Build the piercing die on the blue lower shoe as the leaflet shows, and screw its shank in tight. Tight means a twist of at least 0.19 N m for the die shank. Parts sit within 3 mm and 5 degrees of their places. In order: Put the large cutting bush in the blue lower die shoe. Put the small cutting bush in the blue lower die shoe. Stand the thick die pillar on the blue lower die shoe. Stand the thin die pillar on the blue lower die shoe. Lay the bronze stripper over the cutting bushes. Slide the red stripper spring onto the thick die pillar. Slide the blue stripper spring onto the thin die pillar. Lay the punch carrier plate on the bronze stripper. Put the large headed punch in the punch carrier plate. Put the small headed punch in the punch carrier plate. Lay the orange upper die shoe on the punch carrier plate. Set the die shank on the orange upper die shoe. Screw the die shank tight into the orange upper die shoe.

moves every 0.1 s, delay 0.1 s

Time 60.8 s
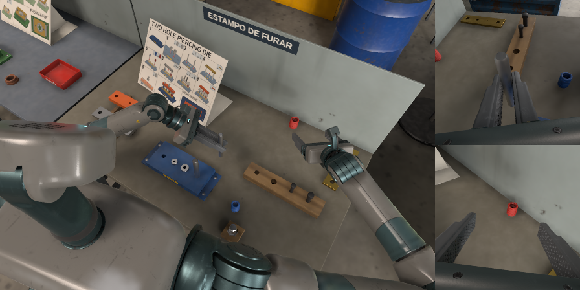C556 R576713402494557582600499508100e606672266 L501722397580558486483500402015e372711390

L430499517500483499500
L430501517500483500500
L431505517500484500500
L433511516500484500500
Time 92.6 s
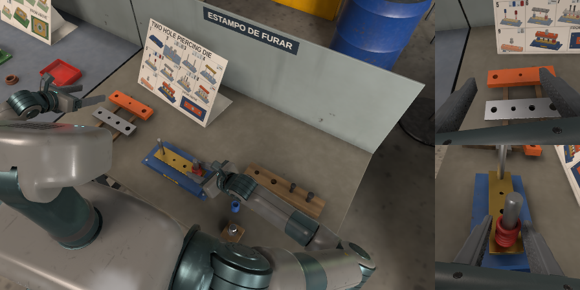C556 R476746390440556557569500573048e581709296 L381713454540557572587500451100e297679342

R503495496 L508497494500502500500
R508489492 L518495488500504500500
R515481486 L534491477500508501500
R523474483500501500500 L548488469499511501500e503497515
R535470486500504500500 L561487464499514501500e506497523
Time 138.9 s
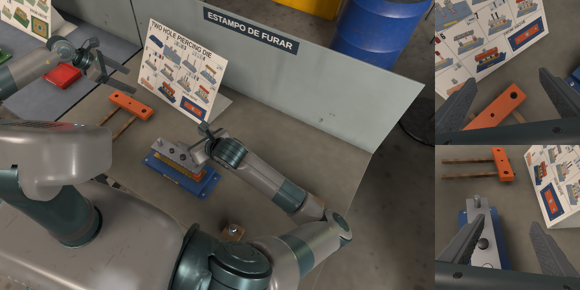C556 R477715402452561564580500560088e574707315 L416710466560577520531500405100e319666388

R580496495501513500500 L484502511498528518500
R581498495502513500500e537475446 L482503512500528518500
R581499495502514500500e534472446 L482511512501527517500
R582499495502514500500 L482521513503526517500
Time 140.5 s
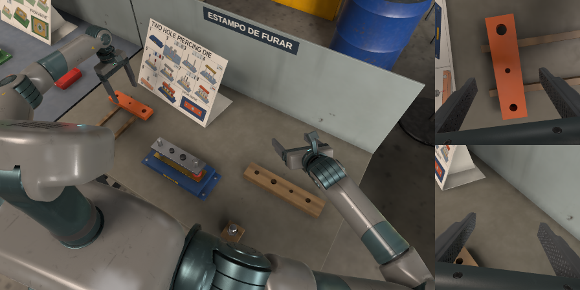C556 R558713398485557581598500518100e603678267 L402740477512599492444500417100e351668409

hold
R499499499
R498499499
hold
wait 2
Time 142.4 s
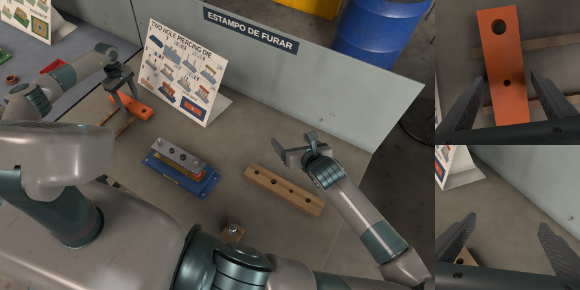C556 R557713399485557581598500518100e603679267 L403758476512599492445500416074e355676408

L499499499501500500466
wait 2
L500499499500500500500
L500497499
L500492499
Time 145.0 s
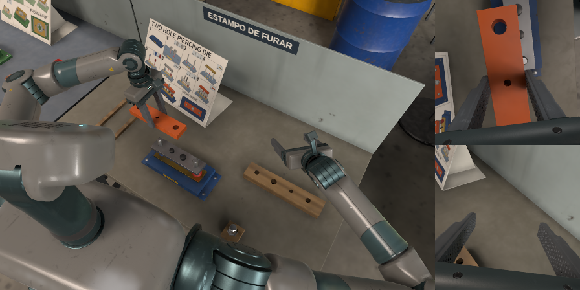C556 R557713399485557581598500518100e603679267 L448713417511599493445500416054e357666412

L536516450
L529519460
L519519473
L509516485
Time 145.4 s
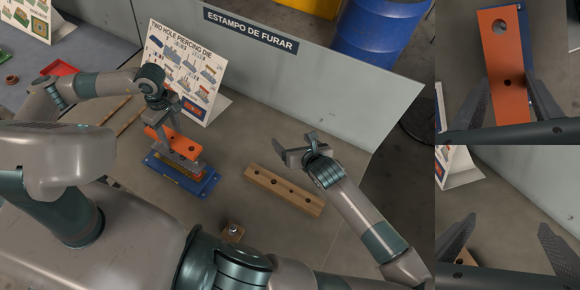C556 R558713398485557581598500518100e603679267 L461719401511599493445500416054e370673413

L502510493
hold
hold
hold
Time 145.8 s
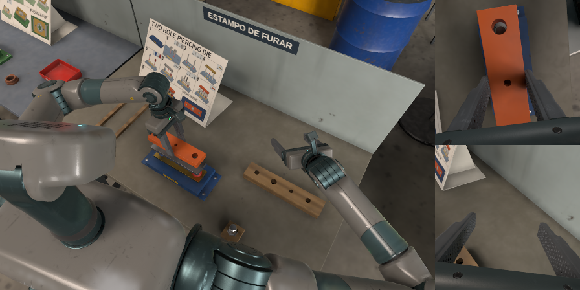C556 R557713399485557581598500518100e603679267 L462724398511599492445500416054e373677412

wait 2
L499500500
L498503501
L498506501
L498507500
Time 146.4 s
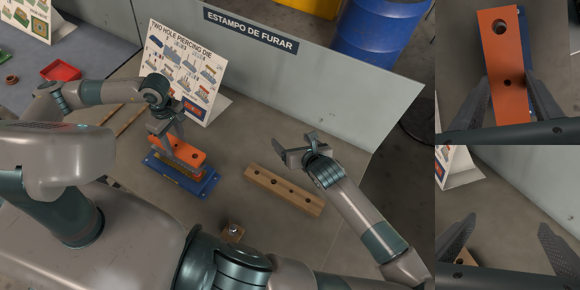C556 R558713398485557581598500518100e603679267 L462725398511599492445500416054e373677412

L499506499
L499504499
hold
hold
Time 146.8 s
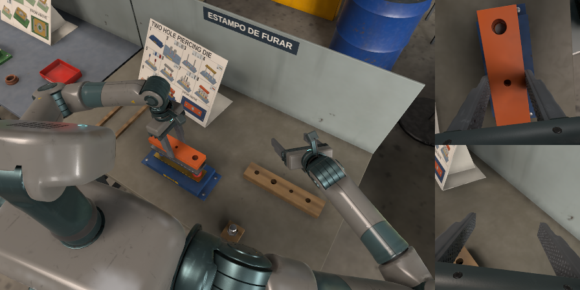C556 R558713398485557581598500518100e603679267 L462728398512599492445500416054e372679412

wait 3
L498497499
hold
hold
L498501499
L498506499
L498512499
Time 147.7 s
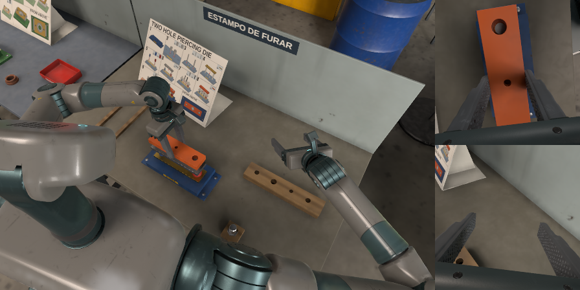C556 R558713399485557581598500518100e603679267 L462728398511599492445500416054e372679411

L498514499
L499512500501500499500
L499509499501500499512
hold
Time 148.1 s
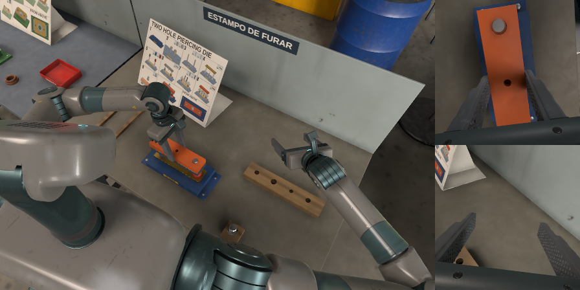C556 R558713399485557581598500518100e603679267 L462734398512599493445500416055e371682410

hold
hold
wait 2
L499494500
L499486499
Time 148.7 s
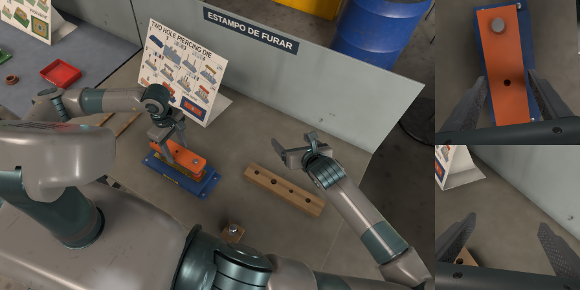C556 R558713398485557581598500518100e603679267 L462734398512599493445501416066e370682410

L499473499
L499462499
L500452498500499500500
L503450494500497501500e512461517
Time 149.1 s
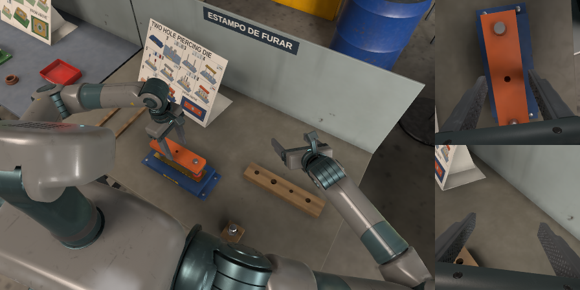C556 R558713398485557581598500518100e603679267 L462727398512599493445501416066e371679411

L511460484500492501500e522465516
L519475473500486502514e532472514
L528495460500478503500e547491508
L535509452501473503516e558493506
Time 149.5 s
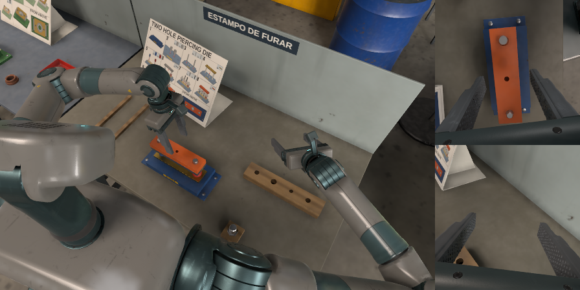C556 R557713398485557581598500518100e603679267 L466712394512599494452501412080e378667417

L539519446501470503500e569502500
L541521444501469503504e574497497
L541522442500468503500e576505490
L541521443500468503500e577502485
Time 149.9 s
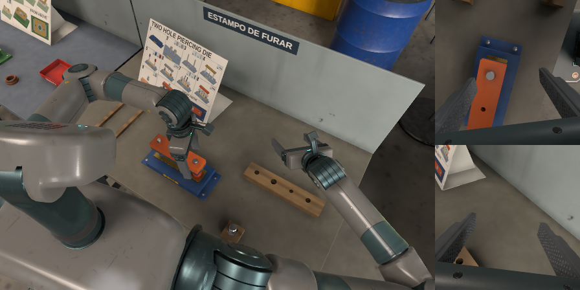C556 R558713398485557581598500518100e603679267 L479717376508600499485501401100e401666418

L540522442499468503500e575506479
L540521443499468502500e571511473
L540522442499468502500e567513469
L539522444499469502500e563510466
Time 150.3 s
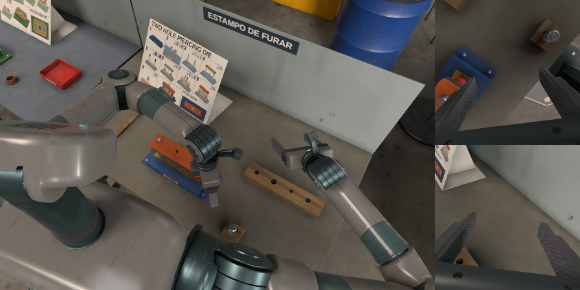C556 R558713398485557581598500518100e603679267 L494726356503600501525500403100e429668411

L533524451498472502500e551512467
L526525461499477501500
L515522476499484500500
L507517487499490500500
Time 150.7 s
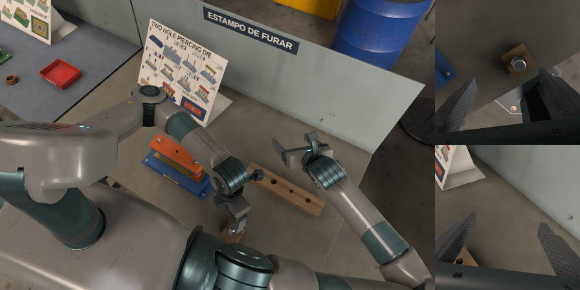C556 R558713398485557581598500518100e603679267 L507734338500600501557501418100e449673399

L502510495
hold
hold
hold
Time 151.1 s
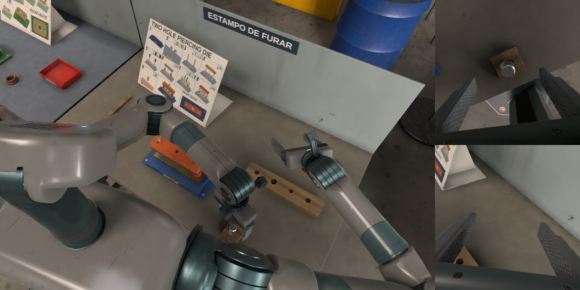C556 R557713399485557581598500518100e603679267 L509739335499600500564500423100e451677396

L499508499500499499471
L500518500500499499460
L500528500500499499468
L500532500
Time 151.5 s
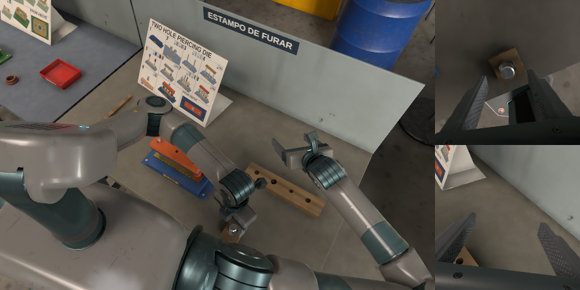C556 R558713398485557581598500518100e603679267 L510742335500600500564500423060e450678395

L500528499
L499520499
L499510499
hold
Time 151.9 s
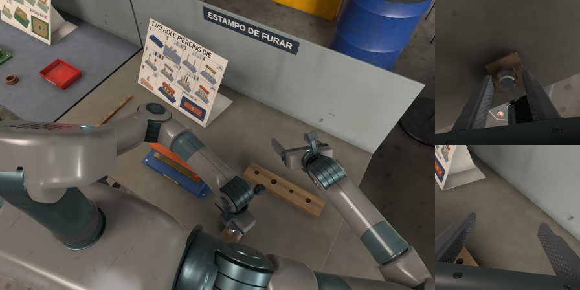C556 R558713398485557581598500518100e603679267 L510752335500600499564500424047e448684394

hold
hold
L499499499501500500464
hold
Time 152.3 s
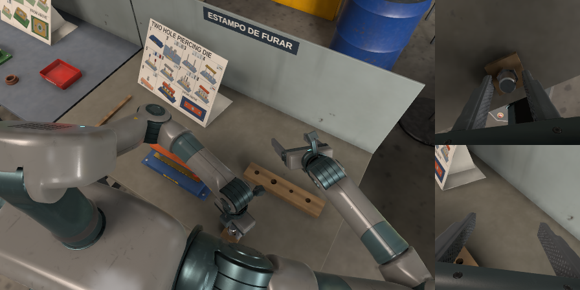C556 R558713398485557581598500518100e603679267 L510753335500600500564500424047e448684393

hold
hold
hold
L499494499
L498488499
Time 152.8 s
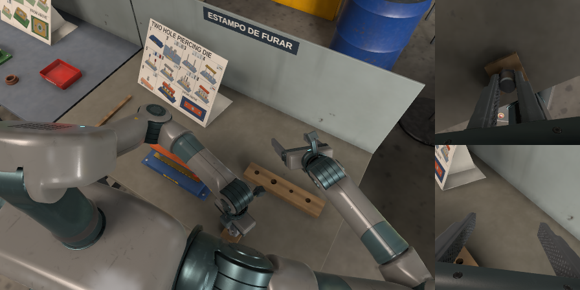C556 R558713398485557581598500518100e603679267 L510753335500600500564500424024e449684393

L495478496
L490470493
L482463489500499499500
L474461488500497500500
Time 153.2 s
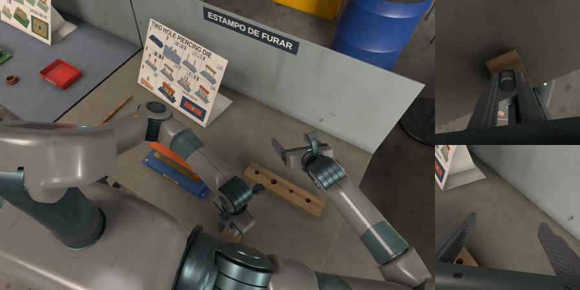C556 R558713398485557581598500518100e603679267 L509747334500600500564500424024e449681394

L471456496500493500500e496474516
L472451506499489501500e494460522
L475445519500486501500e489448528
L477443528500484501500e482440531
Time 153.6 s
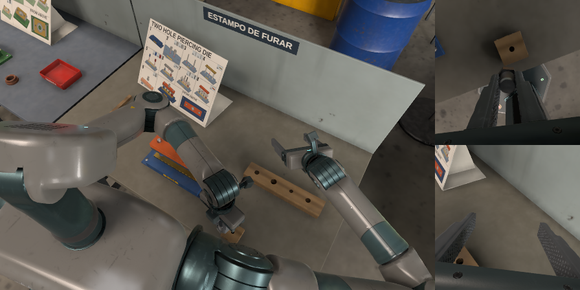C556 R558713398485557581598500518100e603679267 L500732332501600500570499428024e448673399

L477449537500480500500e470449531
L474460544500477500500e458464530
L469475551500473500500e445481529
L465487558500470501500e436489527
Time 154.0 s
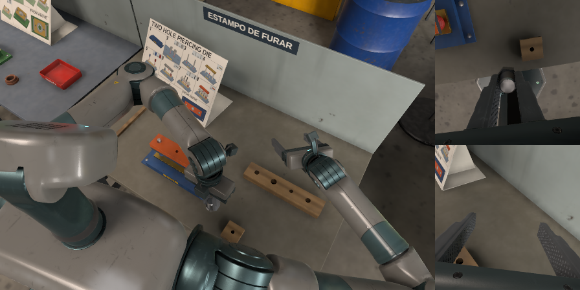C556 R558713398485557581598500518100e603679267 L492715344501600500584499446024e438656410

L464495562500468501500
L463497563500467500500
L463499563500467500500
L463500562501467500500
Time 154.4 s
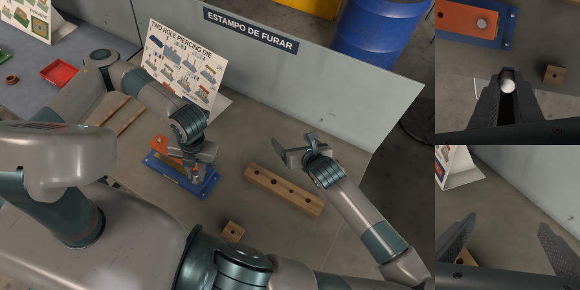C556 R557713399485557581598500518100e603679267 L480712366501600500598499481024e414653419

L464502561501467500500
L465505558501468500500
L471510549500473500500
L477515538500478500500
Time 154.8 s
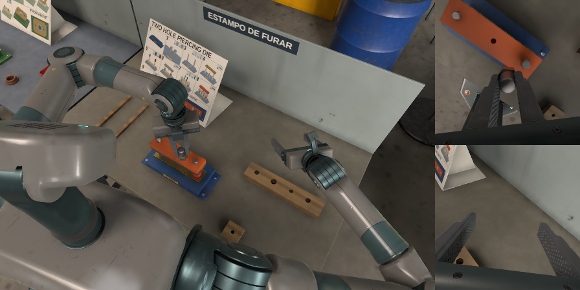C556 R558713398485557581598500518100e603679267 L468713388501600500598499522024e390654421

L486516523501485500500
L492513511501491501500
L497507502
hold
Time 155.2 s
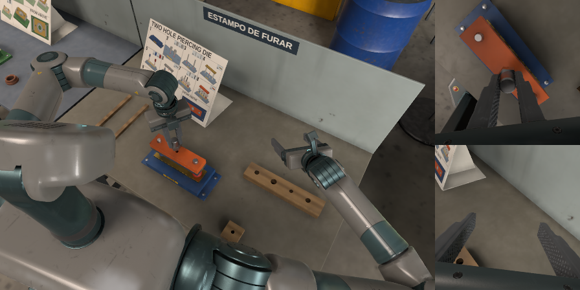C556 R557713399485557581598500518100e603679267 L462718398500600500591500542024e380657420

hold
hold
hold
L499502500500500499500
L499505500
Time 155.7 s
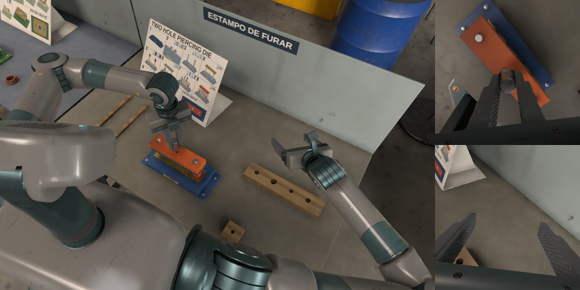C556 R558713398485557581598500518100e603679267 L462719398500600500590500543024e380657419

L499508500
L500508500
L500507500
L500506499
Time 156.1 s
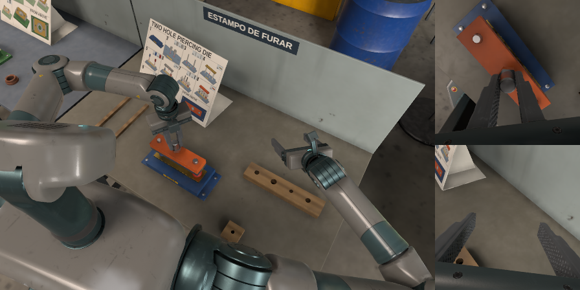C556 R558713398485557581598500518100e603679267 L462722399500600500590500543024e379659419

L499504499
L498503499
hold
hold
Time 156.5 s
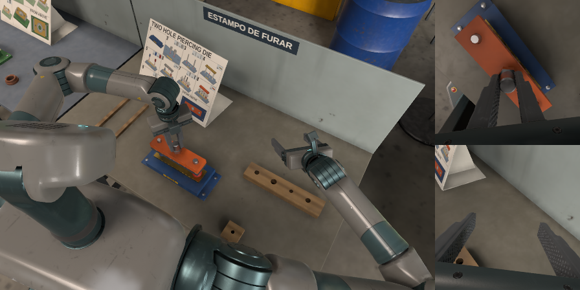C556 R558713398485557581598500518100e603679267 L462724399500600500590500543024e379660419

L499500499500522500500e501495501
L499500499500544500500
L499500499500559500500
L499500499500563500500e502490502
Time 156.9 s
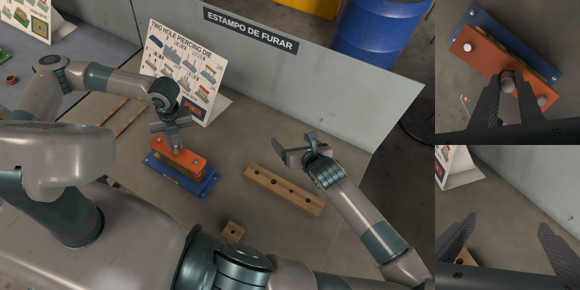C556 R558713398485557581598500518100e603679267 L462724399500600500599500513024e380659419

L499500499500563500500
L499500499500564500500
L499500499500564500500e501490502
L499500499500564500500
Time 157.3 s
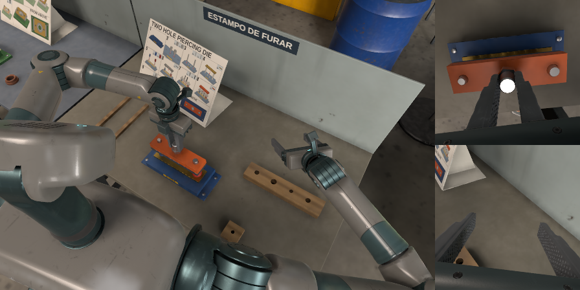C556 R558713398485557581598500518100e603679267 L462724399500600500580500440024e380655420

L499500499500564500500
L498500499501564500500e500489502
L498500499501564500500
L498500499501564500500
